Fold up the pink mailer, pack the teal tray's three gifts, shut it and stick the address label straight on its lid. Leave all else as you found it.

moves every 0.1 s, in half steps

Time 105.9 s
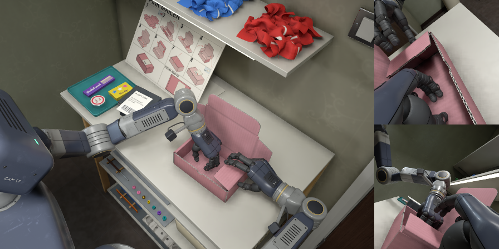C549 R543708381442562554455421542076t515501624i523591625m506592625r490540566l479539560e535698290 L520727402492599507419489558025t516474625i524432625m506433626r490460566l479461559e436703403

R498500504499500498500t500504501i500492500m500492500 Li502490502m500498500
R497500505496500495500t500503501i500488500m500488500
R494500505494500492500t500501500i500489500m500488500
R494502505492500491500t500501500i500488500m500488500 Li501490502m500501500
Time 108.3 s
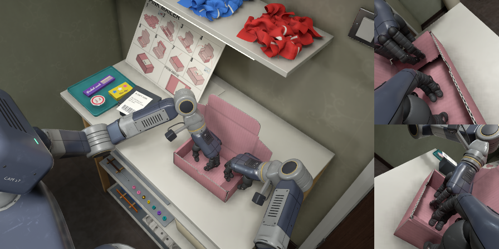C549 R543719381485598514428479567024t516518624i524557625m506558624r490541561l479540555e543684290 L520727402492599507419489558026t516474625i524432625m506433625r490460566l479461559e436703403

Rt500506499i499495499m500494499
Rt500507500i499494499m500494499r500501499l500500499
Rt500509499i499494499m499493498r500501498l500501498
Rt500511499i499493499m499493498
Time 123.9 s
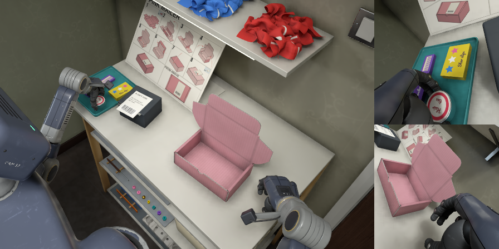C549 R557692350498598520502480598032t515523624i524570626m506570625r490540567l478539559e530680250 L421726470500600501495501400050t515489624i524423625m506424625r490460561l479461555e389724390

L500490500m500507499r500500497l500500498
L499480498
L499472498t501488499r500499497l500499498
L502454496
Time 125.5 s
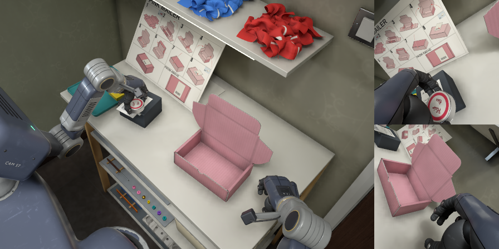C549 R557692350498598520502480598032t515523624i524570626m506570625r490540567l478539559e530680250 L466698437500600501448501415050t515489624i524423625m506424625r490458556l478458551e409711408

L604494424500534500500
L605496426499534498500
L609498428499532498500
L610502432499530498500
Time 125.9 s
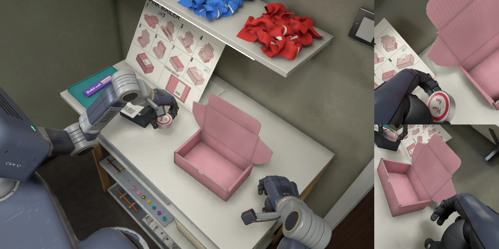C549 R557692349498598520502480598032t515523624i524570626m506570625r490540567l478539559e530680250 L490697420500600500428500431050t515489624i524423625m506424625r490458556l478458551e422706407

L610506435500530497500
L602514441500528497500e546476487
L590522452500522497500
L568528468500516497500
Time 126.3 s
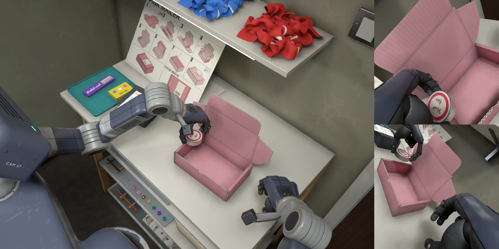C549 R557692349498598520502480598032t515523624i524570626m506570625r490540567l478539559e530680250 L514701407500600500415500447050t515489624i524423625m506424625r490458556l478458551e433701403

L537530484500510497500
L515524495
hold
hold
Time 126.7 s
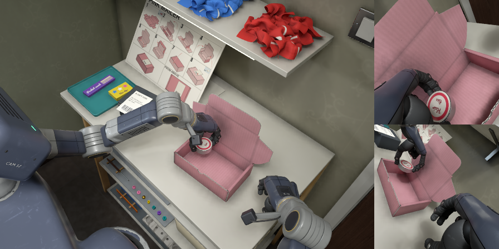C549 R557692350498598520502480598032t515523624i524570626m506570625r490540567l478539559e530680250 L519706405501600500413501451050t515489624i524423625m506424625r490458556l478458551e434702401

L497498503
L497498503500500500500
L498506501
L498520501
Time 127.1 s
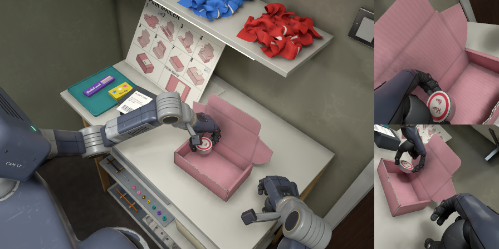C549 R557692349498598520502480598032t515523624i524570626m506570625r490540567l478539559e530680250 L520707405501600500413501451050t515489624i524423625m506424625r490458556l478458551e434702401

L498536501
L498552501
L497558500
L497556500
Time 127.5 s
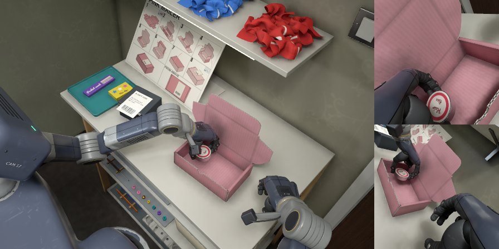C549 R557692349498598520502480598032t515523624i524570626m506570625r490540567l478539559e530680250 L520718405501600500413501451050t515489624i524423625m506424625r490458556l478458551e430708399

L497548500
L498536501
L497524500
L497514500
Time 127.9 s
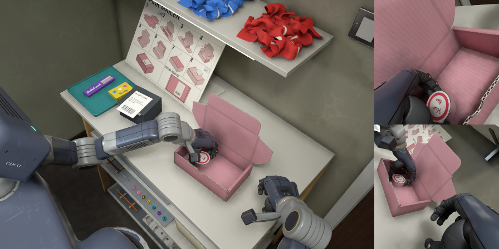C549 R557692349498598520502480598032t515523624i524570626m506570625r490540567l478539559e530680250 L520726405501600500413501451050t515489624i524423625m506424625r490458556l478458551e427711396

L497506500t499488499i499506500m500507498r500499500
hold
hold
hold
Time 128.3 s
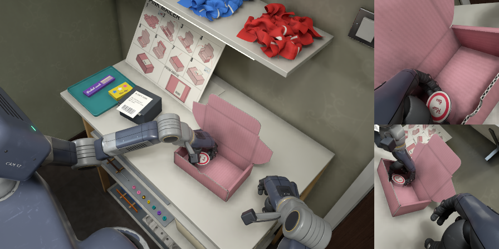C549 R557692349498598520502480598032t515523624i524570626m506570625r490540567l478539559e530680250 L520727405501600500413501451050t514489624i523424626m506424625r490457556l478458551e426712396

hold
Lt500494500i500503500m500504499
Lt501500500i500499500m500501500
Lt500501500i500498500m500498500
Lt500502500i500497500m500497500
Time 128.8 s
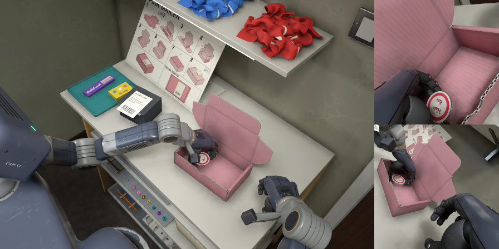C549 R557692349498598520502480598032t515523624i524570626m506570625r490540567l478539559e530680250 L520727405501600500413501451053t514491624i524422626m506422625r490457556l478458551e426712396

Lt500503500i500496500m500496500
Lt500504500i500493500m500494500r500501502l500501501
Lt500501500i500495500m500494500r500503503l501503503
Lt500499500m500496500r500502506l500501504
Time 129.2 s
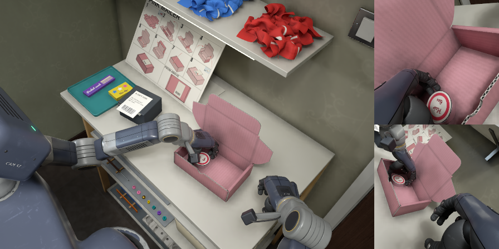C549 R557692349498598520502480598032t515523624i524570626m506570625r490540567l478539559e530680250 L520727405501600500413501451062t514494624i524416626m506416625r490459558l478460553e426712396

L497494500r500501504l501501503
L497488500t501498500l501501506
L497476500r500500502
L497460500r500500502
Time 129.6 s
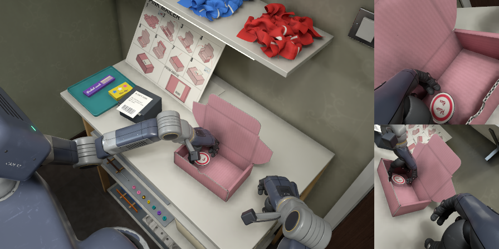C549 R557692349498598520502480598032t515523624i524570626m506570625r490540567l478539559e530680250 L520723405501600500413501451061t515492624i524415626m506415625r490460563l479461559e427711397

L499448498r500500502
L499440498r500500502e524468519
L490428501500498500500r500500502
L476410500500494500500r500500502
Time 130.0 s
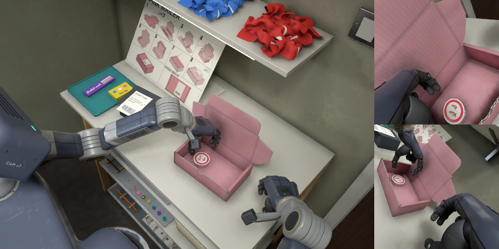C549 R557692349498598520502480598032t515523624i524570626m506570625r490540567l478539559e530680250 L518708405501600500413501450061t515491624i524415626m506415625r490460565l479461559e432705400

L452420512500482500500
L422452535500466500500
L399476555498456501500
L389488564498452501500
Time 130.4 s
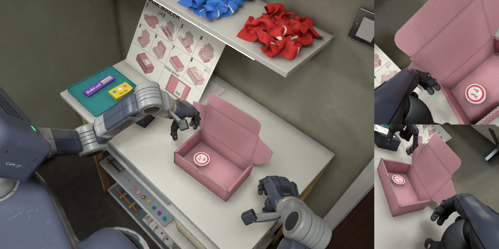C549 R557692349498598520502480598032t515523624i524570626m506570625r490540567l478539559e530680250 L501698414501600500429501429061t515491624i524415626m506415625r490460566l479461559e430703404

L402494560501454502500e462514517
L428498551501462502500e472506516
L448496544500470500500e469490529
L453496543500472500500e444460567
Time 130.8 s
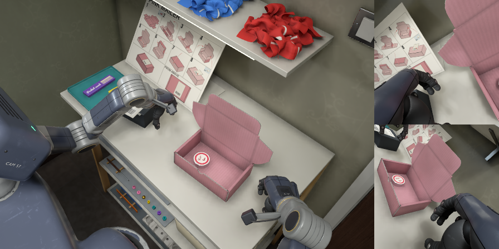C549 R557692349498598520502480598032t515523624i524570626m506570625r490540567l478539559e530680250 L486697425502600501451502413061t515491624i524415626m506415625r490460566l479461559e422705408

L446500560498462501500e425430591
L435502581498448501500e420422585
L432500593498442501500e428424564
L435500593500440500500e438430548
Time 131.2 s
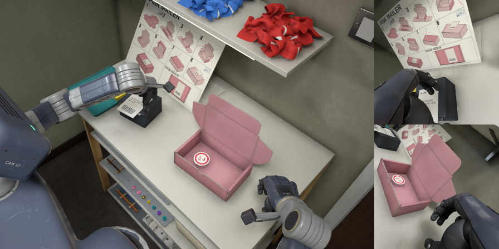C549 R557692350498598520502480598032t515523624i524570626m506570625r490540567l478539559e530680250 L472697443500600501489501401061t515491624i524415626m506415625r490460566l479461559e405689426

L436500591500440500500e449436536
L436500594500440500500e461444525
L436498594500440500500e470452518
L435500593500442500500e479458513
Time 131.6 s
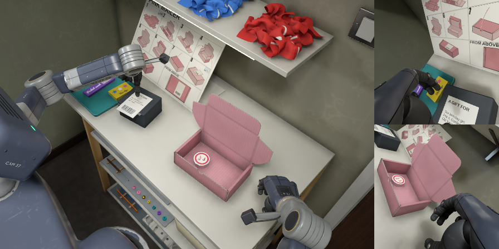C549 R557692350498598520502480598032t515523624i524570626m506570625r490540567l478539559e530680250 L458698464500600500535500406061t515491624i524415626m506415625r490460566l479461559e396676432

L436502591500442500500e491470508
L438504590502444499500e504480505
L445530574503456500500e500500500
L456566553501474502500
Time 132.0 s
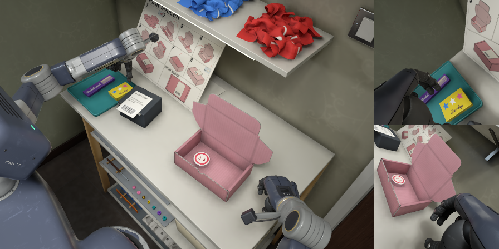C549 R557692350498598520502480598032t515523624i524570626m506570625r490540567l478539559e530680250 L445703482500600500567501426061t515491624i524415626m506415625r490460566l479461559e394672433

L468578533500488500500
L480568517
L490542506
L496514501
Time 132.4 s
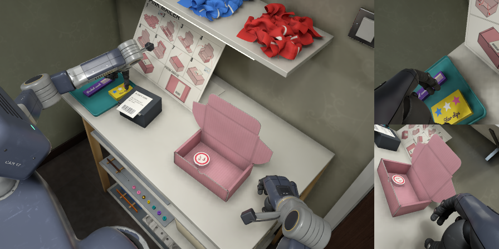C549 R557692350498598520502480598032t515523624i524570626m506570625r490540567l478539559e530680250 L441715486500600500569500428061t515491624i524415626m506415625r490460566l479461559e392679431

L499500498
hold
Lt500502500i500498500m500498500
L496510498t500503500i500496500m500496500
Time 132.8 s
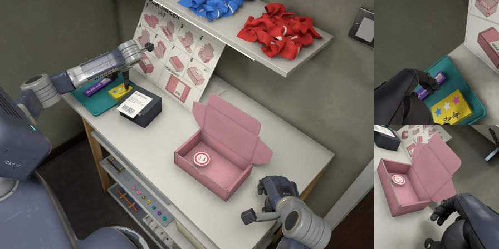C549 R557692350498598520502480598032t515523624i524570626m506570625r490540567l478539559e530680250 L441716486500600500569500428062t515492624i524414626m506414625r490460566l479461559e392679431

L494526500m500497500
L496534501
L497534500
L499526498
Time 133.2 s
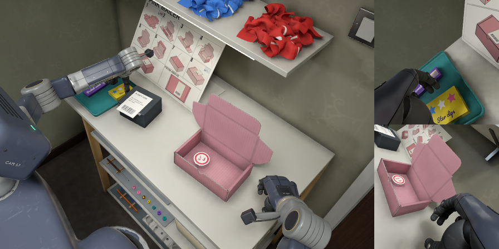C549 R557692350498598520502480598032t515523624i524570626m506570625r490540567l478539559e530680250 L441723486500600500569500428067t515494624i524412626m506412625r490460566l479461559e391683429

L499516498
L496506501e500496503
L493500504
L490500506
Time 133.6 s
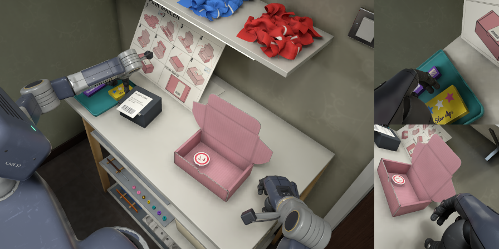C549 R557692350498598520502480598032t515523624i524570626m506570625r490540567l478539559e530680250 L440724487500600500569501428068t515495624i524412626m506412625r490460566l479461559e391683429

L491504508
L491508508
L489512509
L490514506
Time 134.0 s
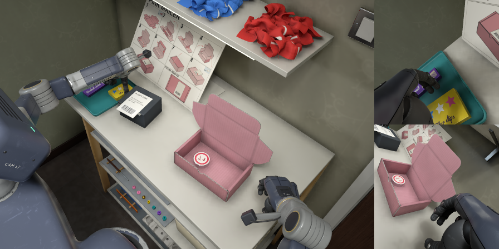C549 R557692349498598520502480598032t515523624i524570626m506570625r490540567l478539559e530680250 L439725488501600500569500428073t514500624i524412626m506412625r490460566l479461559e390683429

Lt501493501
Lt501491501
Lt501490501
Lt501488501
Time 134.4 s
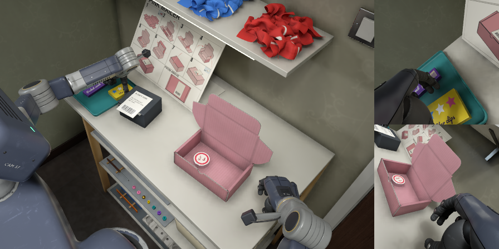C549 R557692349498598520502480598032t515523624i524570626m506570625r490540567l478539559e530680250 L439725489501600500569499428074t514501624i524412626m506412625r490460566l479461559e390683429

L496504501t501487501
L496494501t501485500
L496476501t501488500
L497452497t500502500
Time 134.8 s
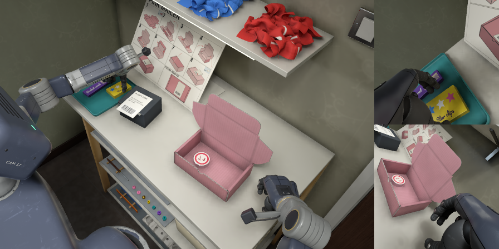C549 R557692350498598520502480598032t515523624i524570626m506570625r490540567l478539559e531680250 L438722489500600500569500428060t516487624i524412626m506412625r490460566l479461559e390682430

L499452496t499506500
L499466498t499507500
L499482498
Lt500502500
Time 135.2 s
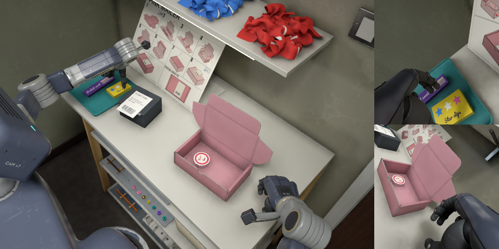C549 R557692350498598520502480598032t515523624i524570626m506570625r490540567l478539559e530680250 L438715489500600500569500428067t515494624i524412626m506412625r490460566l479461559e390679431

hold
hold
L498514501
L498530501e503508497
L498542501e502512496
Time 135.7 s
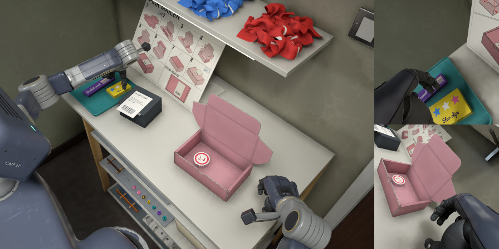C549 R557692350498598520502480598032t515523624i524570626m506570625r490540567l478539559e530680250 L438718489500600500569500428067t515494624i524412626m506412625r490460566l479461559e390680430

L497544500
L499534498
L499520498
L499508498
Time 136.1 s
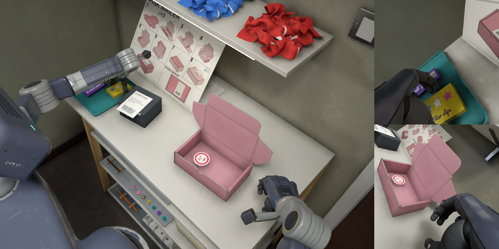C549 R557692350498598520502480598032t515523624i524570626m506570625r490540567l478539559e530680250 L438726489500600500569500428067t515494624i524412626m506412625r490460566l479461559e390684429

L499502498
hold
hold
Lt500496500i500503500m500504500
Lt500495500m500505500
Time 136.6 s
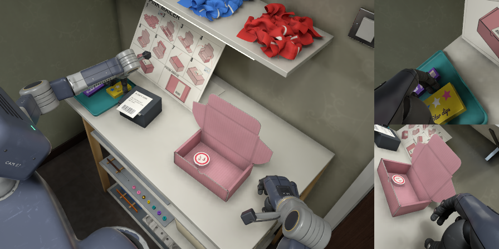C549 R557692350498598520502480598032t515523624i524570626m506570625r490540567l478539559e530680250 L438727489500600500569500428064t515493624i524413626m506414625r490460566l479461559e390684429

Li500503500m500505500
Lt500496500i500504500m500505500
Lt500496500m500505500
Lt500496500i500504500m500505500
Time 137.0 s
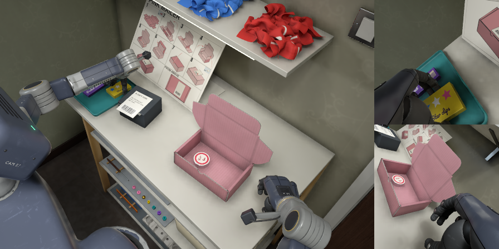C549 R557692350498598520502480598032t515523624i524570626m506570625r490540567l478539559e530680250 L438727489500600500569500428054t515488624i524417626m506420625r490460566l479461559e390684429

Lt500496500i500504500m500505500
Lt500501500i500504500m500499500
Li500505500m500499500
Lt500499500i500501500m500501500
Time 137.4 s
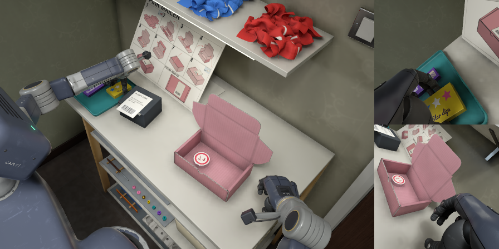C549 R557692350498598520502480598032t515523624i524570626m506570625r490540567l478539559e530680250 L438727489500600500569500428053t515489624i524421626m506420625r490460566l479461559e390684429

Lt500494500i500501500m500504500
Lt501489499i500503499m500505499r500500497l500499498
Lt501487499i499505499m500506499l501500497
Lr500500497l501500497
L499498498t500488499i499507500m500507499r500500497l501499497
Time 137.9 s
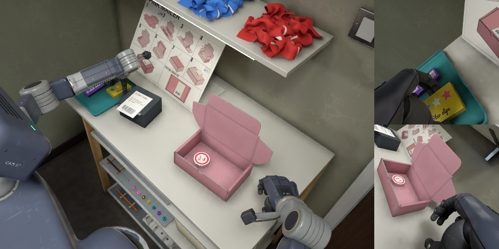C549 R557692350498598520502480598032t515523624i524570626m506570625r490540567l478539559e530680250 L438727489500600500569500428050t515487624i523421625m506422625r490460563l479461557e390684429

L499492498r500500497l501500498
L499486498i500506499r500500497l500500498
L499476498r500499497l500500498
L500466497
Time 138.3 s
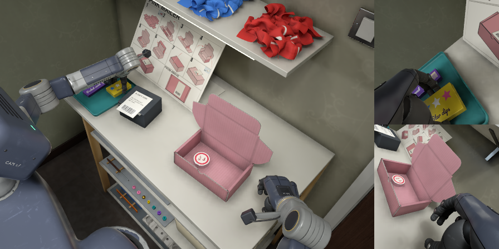C549 R557692350498598520502480598032t515523624i524570626m506570625r490540567l478539559e530680250 L438724489500600500569501428049t515487625i524422625m506422626r490460559l479461554e390683429

L503444495r500499497l500499498
L506424492e509462513
L510418487501502502500e509456513
L515422477501508502500t501487499r500499499l500499499e509462511
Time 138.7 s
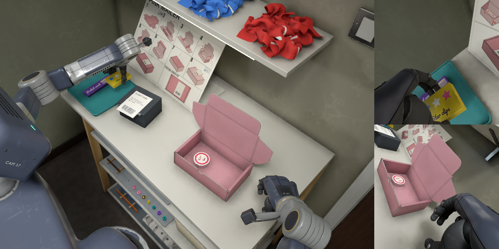C549 R557692350498598520502480598032t515523624i524570626m506570625r490540567l478539559e530680250 L440709487499600501569501428049t515487625i524422625m506422626r490459557l479460552e391676432

L530440456500520500500e507482505
L547462431499530498500e507496502
L561480411500540500500r499499499e510504499
L570490401500546500500e511496501
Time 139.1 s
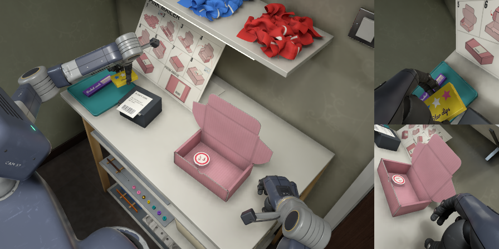C549 R557692350498598520502480598032t515523624i524570626m506570625r490540567l478539559e530680250 L450699474500600501551501414049t515487625i524422625m506422626r490458556l478459551e392674432

L572494396500548500500e508470506
L571494395500548500500e508438512
L571494395497548500500e518420511
L571496395497550500500e529414507
